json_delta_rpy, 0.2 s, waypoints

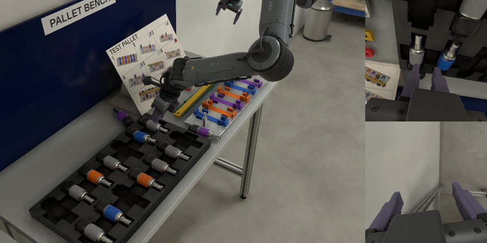R 229 -515 150, 25 -35 -90, -93 19 -33, 94. L 387 351 116, 38 -15 -91, 37 93 0, 25. Base. Camera 87 1380 948, 15 -77 -63, -98 -20 0

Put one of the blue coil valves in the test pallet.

{"right": {"position": {"x": 0.8, "y": -0.7, "z": 0.3}, "rotation": {"roll": 0.6, "pitch": 0.0, "yaw": -0.2}}, "left": {"position": {"x": 25.5, "y": 25.5, "z": -10.0}, "rotation": {"roll": -0.7, "pitch": -1.8, "yaw": -0.7}, "grip": 0.61}, "base": {"forward": 0.0, "left": -0.1, "turn_left": 0.0}}
